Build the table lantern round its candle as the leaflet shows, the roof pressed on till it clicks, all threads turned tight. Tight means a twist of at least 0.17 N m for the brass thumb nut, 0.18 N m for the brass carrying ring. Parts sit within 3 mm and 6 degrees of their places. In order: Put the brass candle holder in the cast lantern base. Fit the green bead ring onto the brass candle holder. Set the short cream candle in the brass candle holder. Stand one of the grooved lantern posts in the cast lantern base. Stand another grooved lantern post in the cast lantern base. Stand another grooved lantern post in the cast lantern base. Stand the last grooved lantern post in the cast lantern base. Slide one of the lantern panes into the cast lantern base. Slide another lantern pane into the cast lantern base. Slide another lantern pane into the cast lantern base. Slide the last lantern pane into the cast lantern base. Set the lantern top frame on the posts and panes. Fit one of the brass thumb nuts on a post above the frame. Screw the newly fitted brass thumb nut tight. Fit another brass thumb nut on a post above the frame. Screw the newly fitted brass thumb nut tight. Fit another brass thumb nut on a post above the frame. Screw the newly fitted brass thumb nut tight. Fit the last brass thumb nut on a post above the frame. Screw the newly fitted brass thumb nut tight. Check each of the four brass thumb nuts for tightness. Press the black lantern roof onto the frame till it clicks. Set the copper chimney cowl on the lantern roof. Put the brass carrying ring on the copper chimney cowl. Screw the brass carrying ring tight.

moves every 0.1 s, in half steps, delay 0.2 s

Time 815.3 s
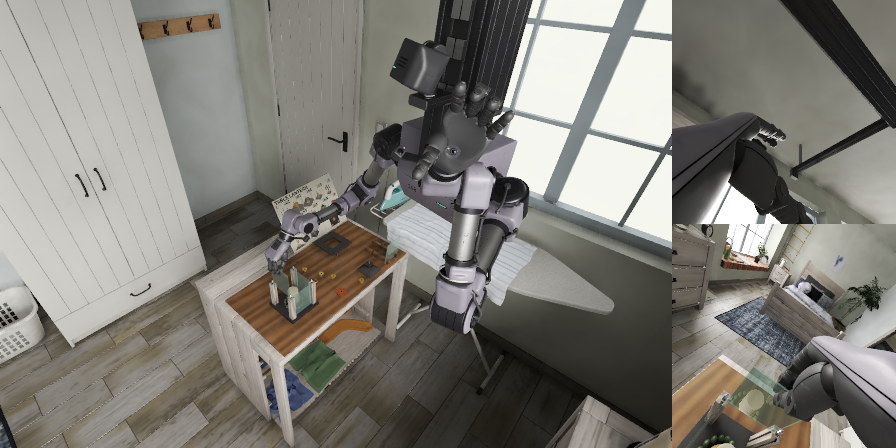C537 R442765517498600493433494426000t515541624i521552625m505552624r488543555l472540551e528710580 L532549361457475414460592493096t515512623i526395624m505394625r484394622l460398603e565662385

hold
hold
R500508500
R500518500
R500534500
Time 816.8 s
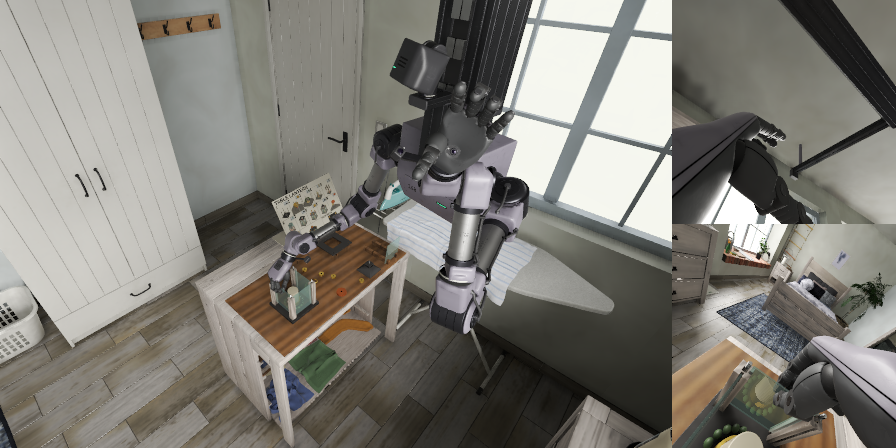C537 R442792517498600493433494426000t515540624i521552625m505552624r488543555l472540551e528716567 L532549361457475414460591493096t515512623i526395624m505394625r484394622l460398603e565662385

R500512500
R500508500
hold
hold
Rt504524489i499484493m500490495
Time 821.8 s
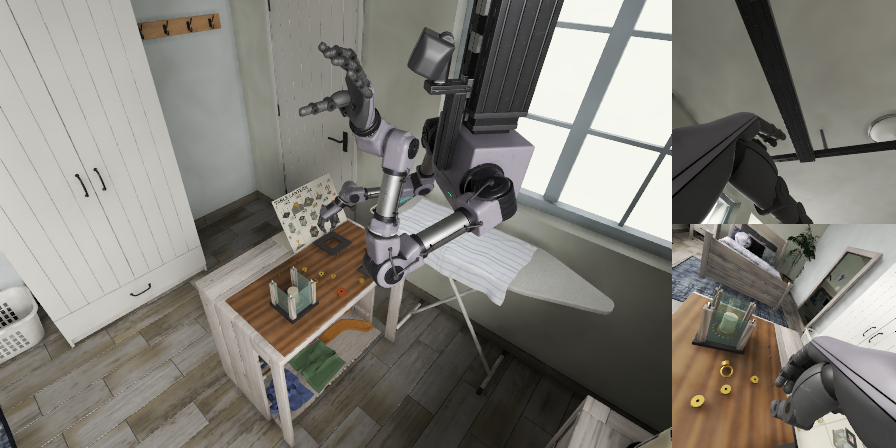C537 R489772596495600495405493470016t515531624i522562625m505562626r489540566l473537559e595712604 L490549416419475447462591514096t515512623i526395624m505394625r484394622l460398603e530662420

hold
R512502502500504500500
R526502502500510500500
R552506503502518498500
R574508505502528498500
R598512506502536498500
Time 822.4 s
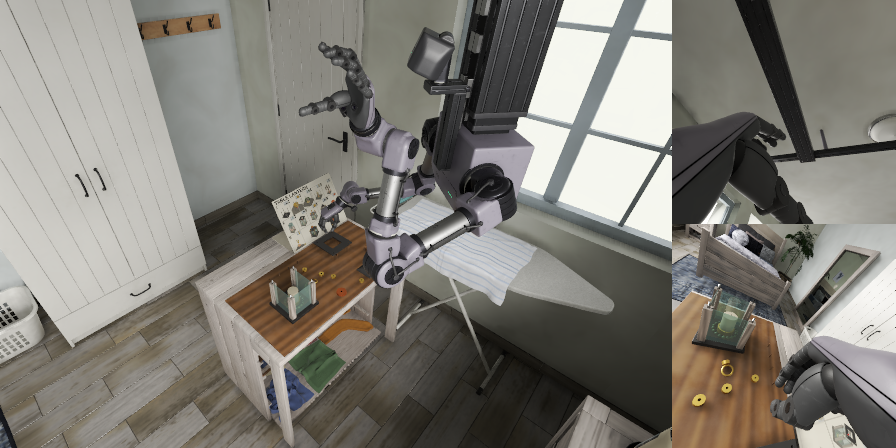C537 R492772596495600495404494473016t515531624i522562625m505562626r489540566l473537559e597712604 L490549416419475447462592514096t515512623i526395624m505394625r484394622l460398603e530662420

R612512506500542498500
R618512508500544498500
R622514508502546498500
R620514508502544498500
R620514508502544496500
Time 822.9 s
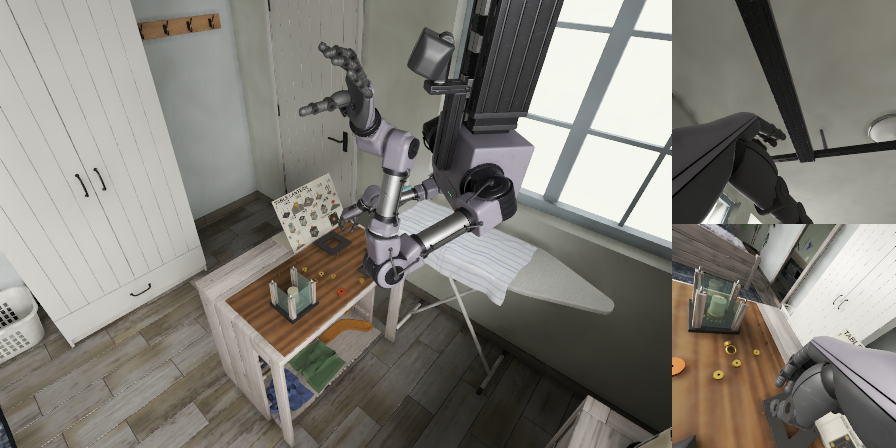C537 R518775598496600498400496506016t515531624i522562625m505562626r489540566l473537559e623708601 L490549416419475447462592514096t515512623i526395624m505394625r484394622l460398603e530662420

R622514510502546496500
R620514510500546498500
R620514510500544498500
R618516510500544496500
R598530506500536496500
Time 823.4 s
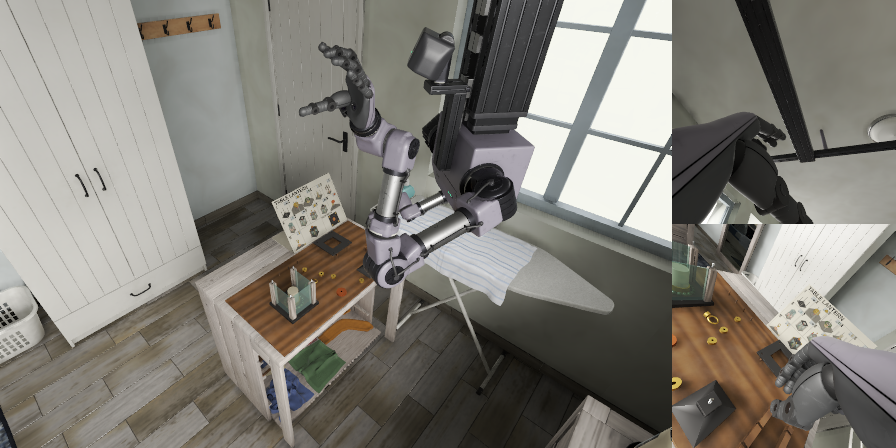C537 R549778600498600500411498545016t515531624i522562625m505562626r489540566l473537559e646697593 L490549416419475447462592514096t515512623i526395624m505394625r484394622l460398603e530662420

R568542505500526498500
R538542503500514498500
R516530502500506500500
R502516500
hold
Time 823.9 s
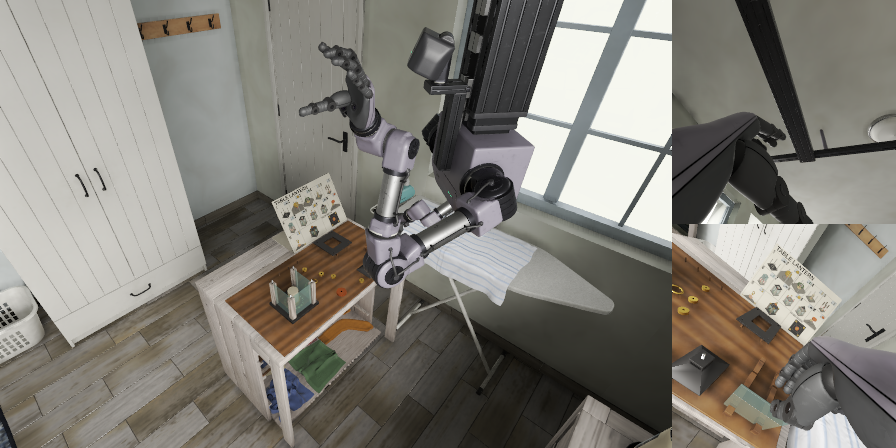C537 R571786602500600500427500568016t515531624i522562625m505562626r489540566l473537559e656690586 L490549416419475447462592514096t515512623i526395624m505394625r484394622l460398603e530662420

hold
hold
R498510502
R498522502498500498500
R498536502
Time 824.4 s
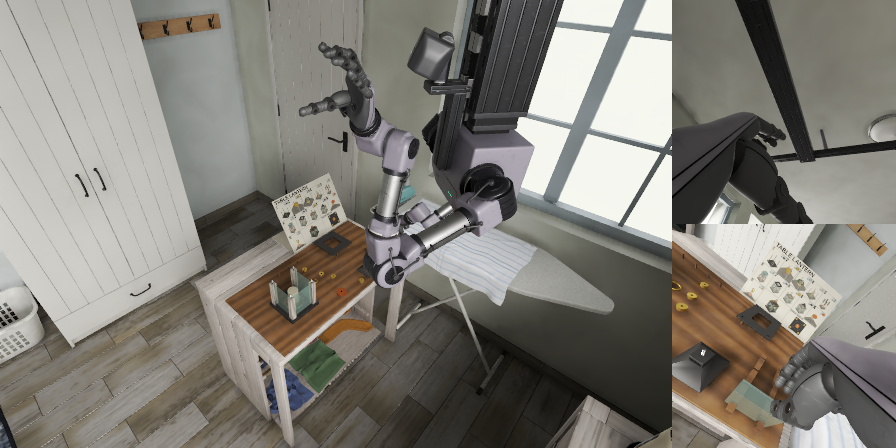C537 R572788602500600500427499569016t515531624i522562625m505562626r489540566l473537559e655691586 L490549416419475447462592514096t515512623i526395624m505394625r484394622l460398603e530662420

R498544500
R500538500
R500524500
hold
R500502500
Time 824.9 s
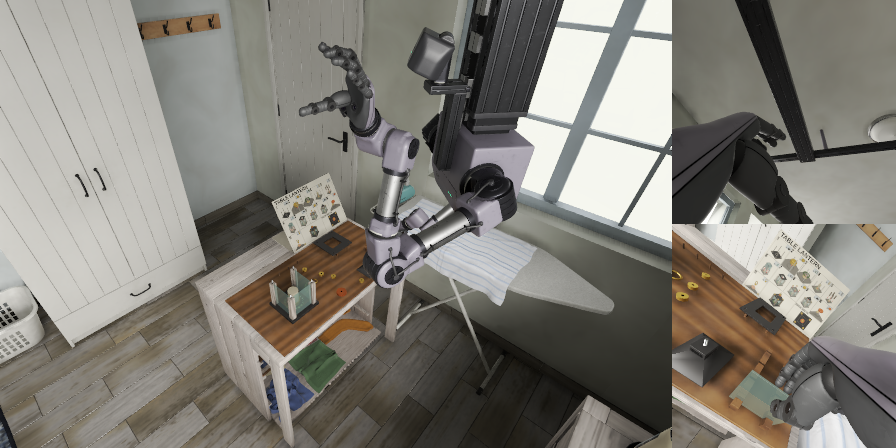C537 R571797602500600499427501569016t515531624i522562625m505562626r489540566l473537559e651696585 L490549416419475447462591514096t515512623i526395624m505394625r484394622l460398603e530662420

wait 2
Rt500502501i500496500m500496500
Rt500504501i500495500m500494500
Rt500505500i499495500m500494500
Rt500506500i499494500m500494500
Rt500506500i499494500m500494500
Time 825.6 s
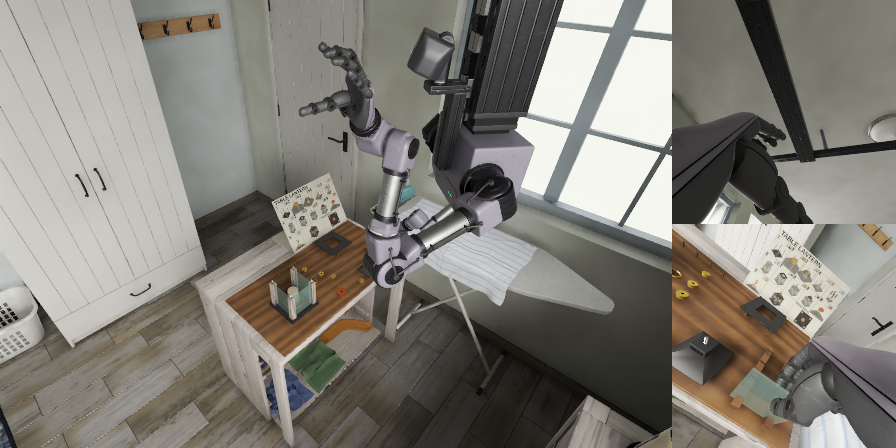C537 R571798603500600499427501569010t515533625i521559626m505558626r489540566l473537559e650696585 L490549416419475447462591514096t515512623i526395624m505394625r484394622l460398603e530662420

Rt500505500i499494500
R500494500i500497499m500498499
R500484500t502514495i499493497m500493496r500500499l500500499
R500462500t503527488i499488494m500487492r500500497l500500498
R500438500t505535481i499483492m500483490l500500497
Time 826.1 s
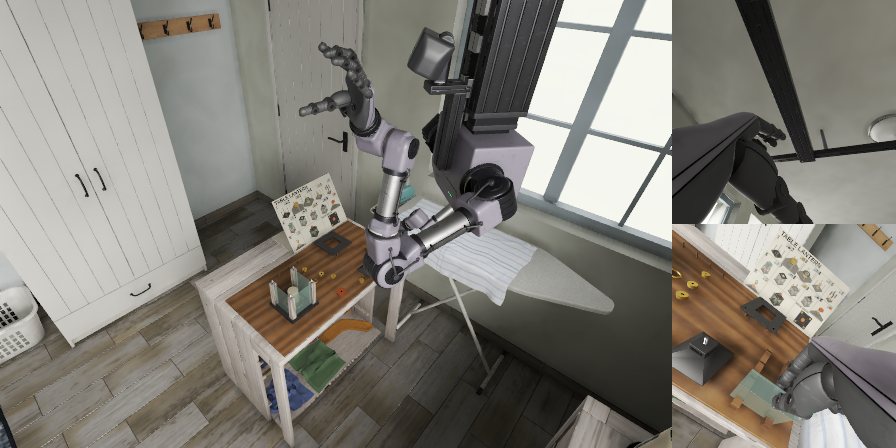C537 R572797602500600499428501569000t515537625i521553626m505553626r489540566l473537559e650696585 L490549416419475447462592514096t515512623i526395624m505394625r484394622l460398603e530662420

R500422500m500483490r500500497
R498420500i498481491m500482490r500500497l500500498
R498430500t505532483l500500498
R500452500i498480491r500500497l500500498
R500472500
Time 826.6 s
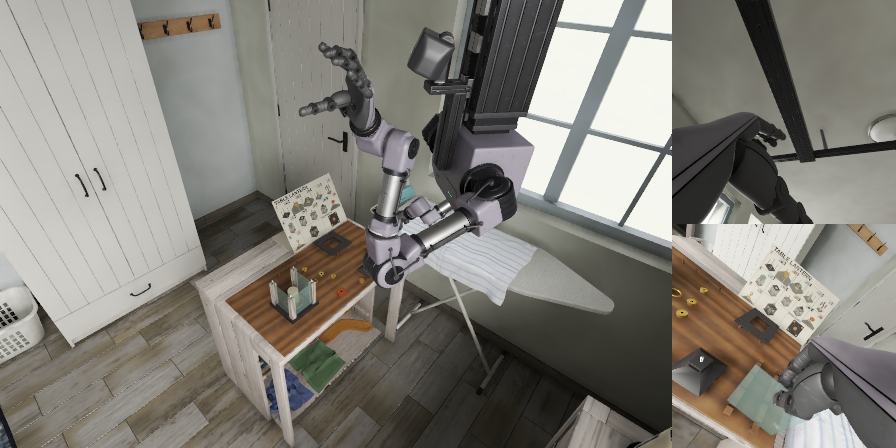C537 R571780603500600499427501569000t515541624i521553626m505552625r489540561l473537556e657688588 L490549416419475447462591514096t515512623i526395624m505394625r484394622l460398603e530662420

R500488500r500501497l500501498
hold
hold
Rr500501498l500501498
B501499504
B503495514
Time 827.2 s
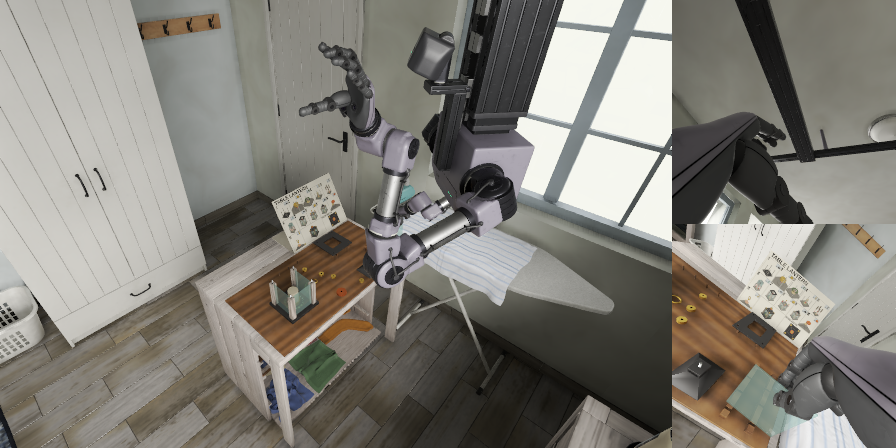C537 R571774603500600499427501569000t515541624i521553626m505551626r488541557l473538553e659684589 L490549416419475447462592514096t515512623i526395624m505394625r484394622l460398603e530662420

B505489528
B508484543
B511479556
Rr500501500l500501500 B513476565
B514474571
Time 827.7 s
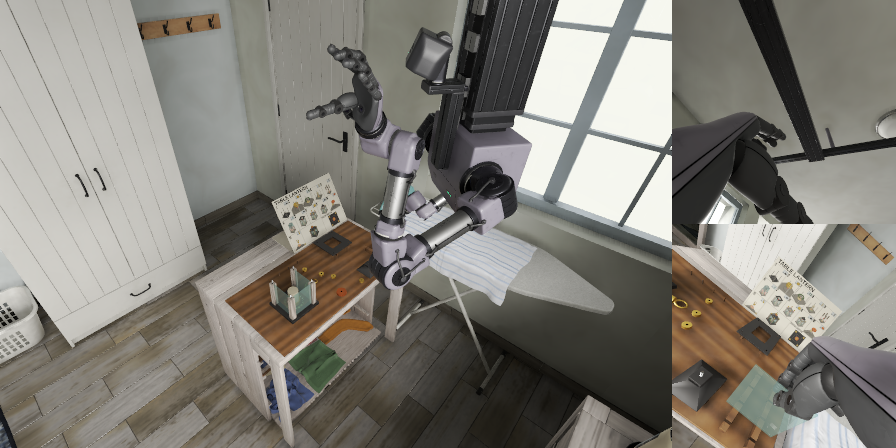C537 R563775603501600500423501563000t515541624i521553626m505551626r488542556l472539551e651684596 L495549411423475441461592511096t515512623i526395624m505394625r484394622l460398603e535662418

B514473575
B514473573
B513475569
B512478561
B510481552
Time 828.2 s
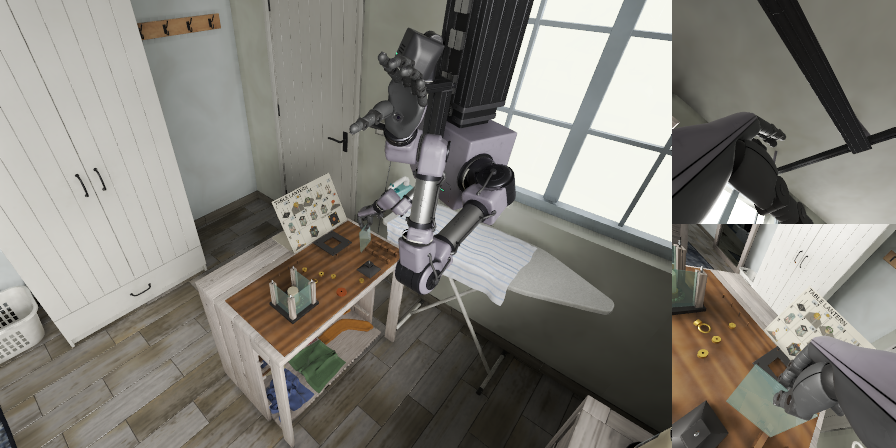C537 R531775600501600500409501541000t515541624i521553626m505551626r488543556l472540551e618685617 L515549397441475424460592501096t515512623i526395624m505394625r484394622l460398603e552662414

B508485540
B505490527
hold
hold
hold
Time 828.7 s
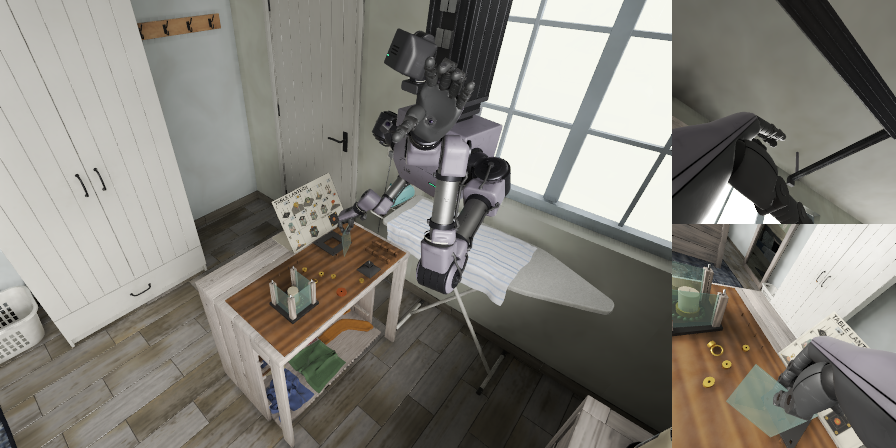C537 R510774594501600500403501525000t515541624i521553626m505551626r488543556l472540551e593685625 L530549391455475414460591494096t515512623i526395624m505394625r484394622l460398603e563662414

hold
hold
R492496492500502500500
R480492484500504500500
R461486469500508500500
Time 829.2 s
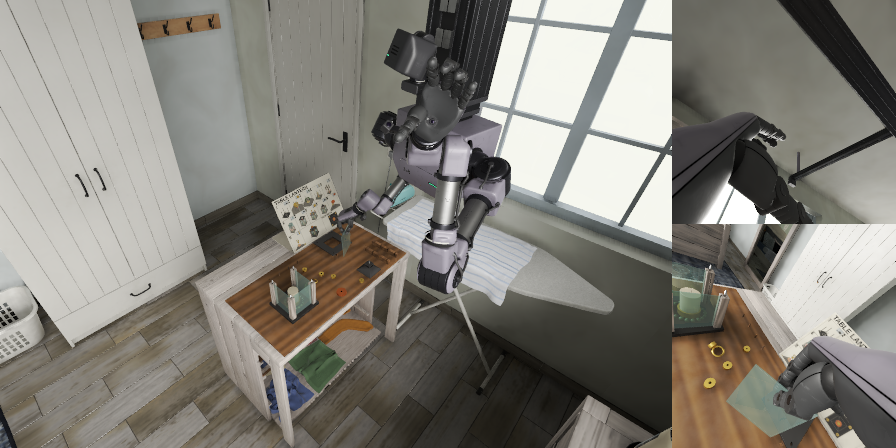C537 R510775594501600500403501525000t515541624i521553626m505551626r488543556l472540551e593684625 L530549391455475414460592494096t515512623i526395624m505394625r484394622l460398603e563662415

R447482459500510500500
R439478449500512500500
R437476449500514500500
R433476447500514500500
R435476447502514500500
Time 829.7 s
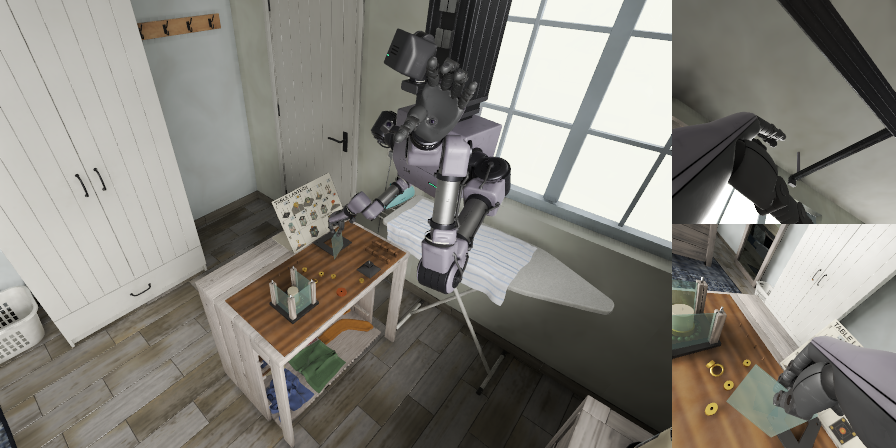C537 R498770584501600499406501533000t515541624i521553626m505551626r488543556l472540551e590695617 L530549391455475414460591494096t515512623i526395624m505394625r484394622l460398603e563662415

R435476449502514500500
R435478447500514500500
R435478449500512500500
R437478447500512500500
R433476447500514502500
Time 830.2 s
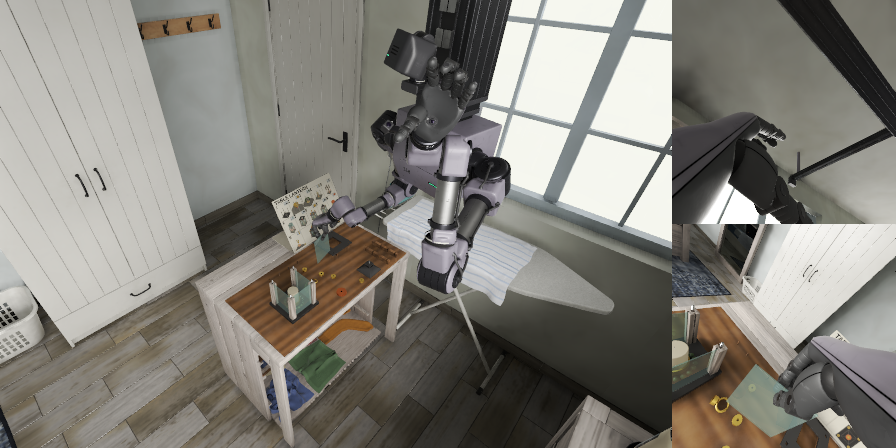C537 R481764570501600499411501545000t515541624i521553626m505551626r488543556l472540551e577711599 L530549391455475414460591494096t515512623i526395624m505394625r484394622l460398603e563662415

R435476449502514500500
R435476449502514500500
R433476447500514500500
R435476447500514500500i498480490
R435476449500514502500
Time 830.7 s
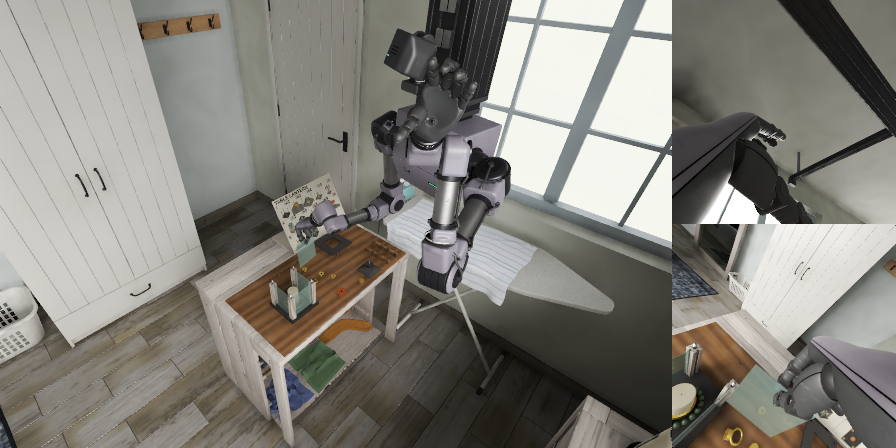C537 R463758556501600500417500556000t515541624i521553626m505551626r488543556l472540551e559720580 L530549391455475414460591494096t515512623i526395624m505394625r484394622l460398603e563662415

R435476447500512502500
R437480449500512500500
R439496451500512500500
R451514461500510500500
R472524477500506500500
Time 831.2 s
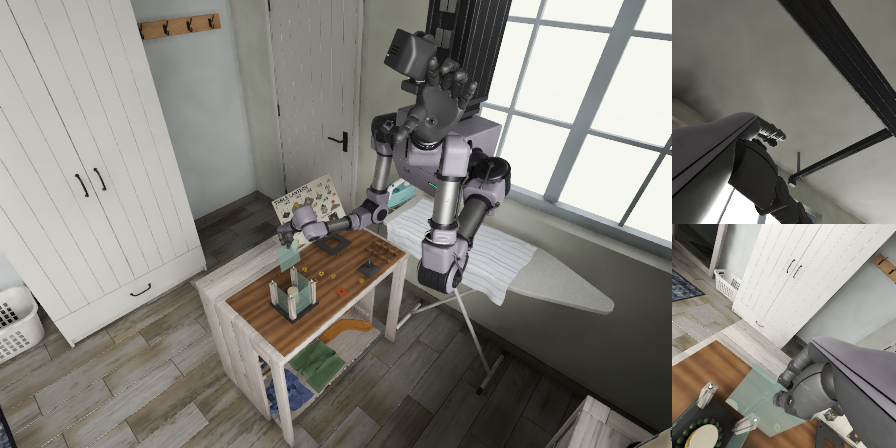C537 R446753542500600500425500566000t515541624i521553626m505551626r488543556l472540551e539720563 L530549391455475414460591494096t515512623i526395624m505394625r484394622l460398603e563662415

R488524490
R498518500
hold
R500500500
hold
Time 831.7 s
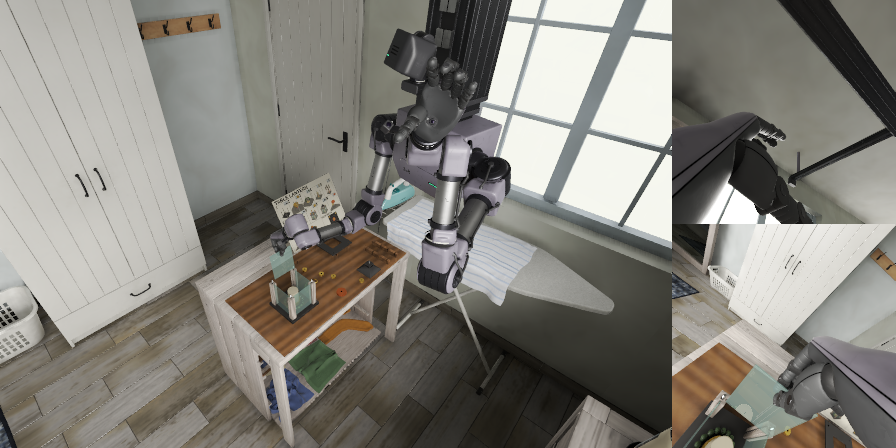C537 R441758538500600500427500568000t515541624i521553626m505551626r488543556l472540551e532719557 L530549391455475414460592494096t515512623i526395624m505394625r484394622l460398603e563662415

hold
hold
R500504500502498504500
R500508500506494508500
R502514500508490510500
R502518500508490512500t504532484
